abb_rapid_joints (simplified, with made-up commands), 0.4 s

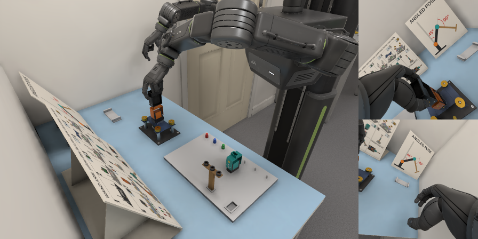R joints 129 82 -122 123 73 -65 44, 473 -339 212, -1 0 -100, 100 0 -1, 35, tips 13 15 105, 20 63 105, 5 63 105, -9 34 55, -18 32 50. L joints 111 -1 -113 88 77 -79 114, 529 -71 165, -1 -2 -100, -92 -38 2, 38, tips 12 -13 104, 20 -63 106, 6 -64 105, -8 -36 47, -19 -35 43. Torso joints 631. Base. Camera 634 656 557, -21 -79 -57, -96 29 -4
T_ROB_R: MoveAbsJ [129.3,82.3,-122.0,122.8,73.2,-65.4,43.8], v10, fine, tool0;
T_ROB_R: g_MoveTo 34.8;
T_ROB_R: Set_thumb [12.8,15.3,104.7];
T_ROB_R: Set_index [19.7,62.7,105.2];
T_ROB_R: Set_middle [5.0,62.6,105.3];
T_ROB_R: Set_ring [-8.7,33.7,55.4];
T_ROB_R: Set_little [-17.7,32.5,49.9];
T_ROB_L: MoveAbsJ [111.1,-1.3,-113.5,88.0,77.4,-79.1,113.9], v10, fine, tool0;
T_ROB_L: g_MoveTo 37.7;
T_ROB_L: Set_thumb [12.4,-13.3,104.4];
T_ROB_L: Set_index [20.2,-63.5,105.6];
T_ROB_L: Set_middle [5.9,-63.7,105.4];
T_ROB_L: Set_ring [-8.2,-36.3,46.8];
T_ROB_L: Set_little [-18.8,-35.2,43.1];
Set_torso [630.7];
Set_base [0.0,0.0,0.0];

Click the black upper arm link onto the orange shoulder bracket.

T_ROB_R: MoveAbsJ [129.5,81.7,-121.4,124.1,75.1,-64.7,41.6], v20, fine, tool0;
T_ROB_R: g_MoveTo 36.8;
T_ROB_R: Set_thumb [12.8,14.3,104.7];
T_ROB_R: Set_index [19.7,63.7,105.2];
T_ROB_R: Set_middle [5.0,63.6,105.3];
T_ROB_R: Set_ring [-8.8,33.8,55.1];
T_ROB_R: Set_little [-17.7,33.0,49.6];
T_ROB_L: MoveAbsJ [111.4,-1.1,-113.2,88.3,77.5,-79.3,113.8], v10, fine, tool0;
T_ROB_L: g_MoveTo 24.7;
T_ROB_L: Set_thumb [12.4,-13.7,104.7];
T_ROB_L: Set_index [19.0,-63.5,105.7];
T_ROB_L: Set_middle [6.2,-63.7,105.6];
T_ROB_L: Set_ring [-8.2,-36.4,46.6];
T_ROB_L: Set_little [-18.5,-35.2,43.3];
